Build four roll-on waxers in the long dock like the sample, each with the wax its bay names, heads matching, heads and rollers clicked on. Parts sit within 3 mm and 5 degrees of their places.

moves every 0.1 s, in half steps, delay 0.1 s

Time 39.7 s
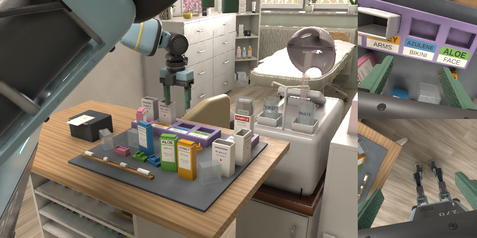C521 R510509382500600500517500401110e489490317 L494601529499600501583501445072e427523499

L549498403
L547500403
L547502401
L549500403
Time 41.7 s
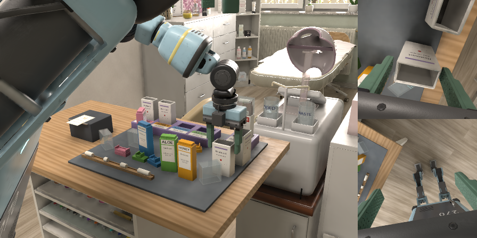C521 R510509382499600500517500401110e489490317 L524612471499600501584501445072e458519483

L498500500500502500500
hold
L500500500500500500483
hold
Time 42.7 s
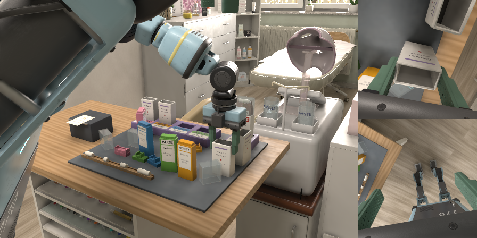C521 R510509382500600500517500401110e489490317 L524612471499600501583501445058e458520483

L500440500
L498426504
L494436519
L486462539
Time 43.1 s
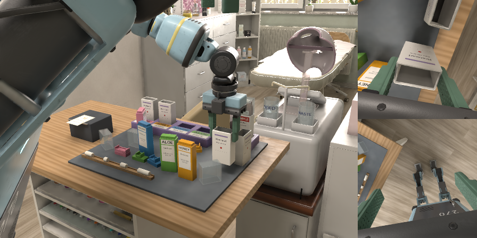C521 R510509382500600500517500401110e489490317 L523599472500600501583501444058e453514484

L478484566
L472496589
L467500597
L467500597
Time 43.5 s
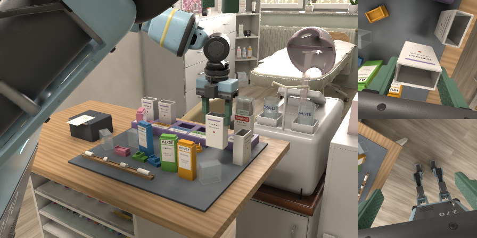C521 R510509382499600500517500401110e489490317 L518595488499600500583501445058e445516490

L467500597
L467500597
L467498597
L467500597
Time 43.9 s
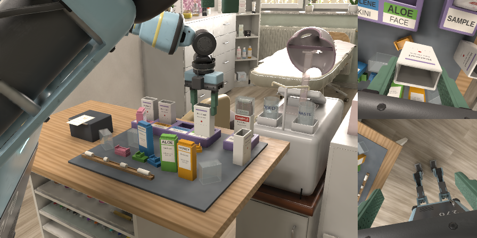C521 R510509382500600500517500401110e489490317 L510595509499600500583501444058e437520495

L467500599
L467502597
L468506593
L470514587
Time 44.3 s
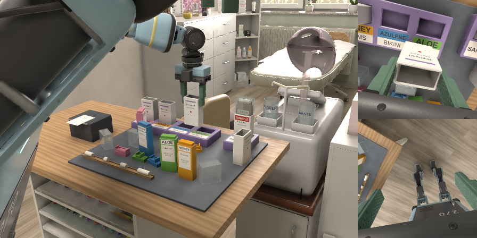C521 R510509382500600500517500401110e489490317 L503596528499600500583501444058e436524497

L478524566
L488528543
L496518520
hold
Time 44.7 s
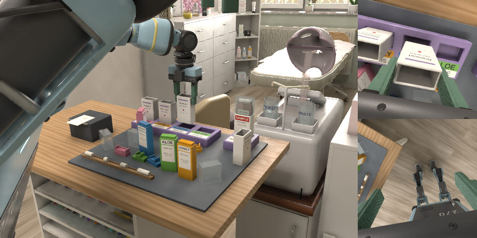C521 R510509382500600500517500401110e489490317 L498601543499600500583501444058e439531497

hold
hold
L500500500
L500506500
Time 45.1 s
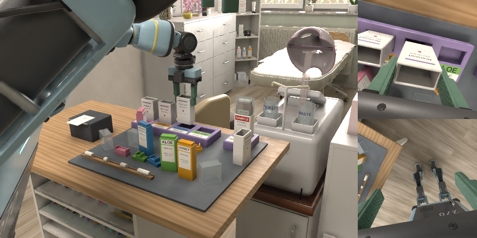C521 R510509382500600500517500401110e489490317 L498601544499600500583501444058e439531497

L500514500
L500520498
L500522498
L500524500
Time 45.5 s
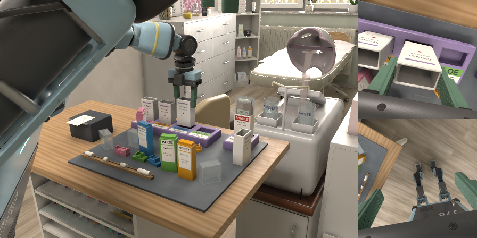C521 R510509382500600500517500401110e489490317 L498604543499600500583501444058e440532497

L500526500
L500520500
hold
L500500500
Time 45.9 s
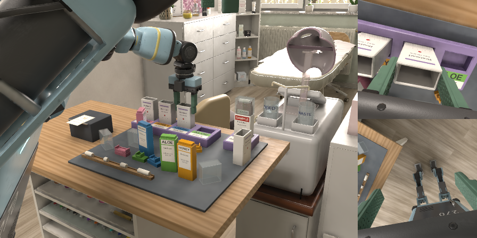C521 R510509382500600500517500401110e489490317 L498609543499600500583501444058e441534497

hold
hold
L500500500500500500508
hold
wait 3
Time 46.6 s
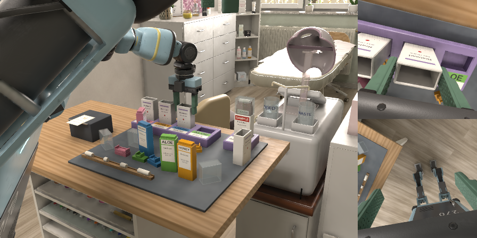C521 R510509382500600500517500401110e489490317 L498609543499600500583501444066e440534497

hold
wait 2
L500486500
L500470500
L500460500
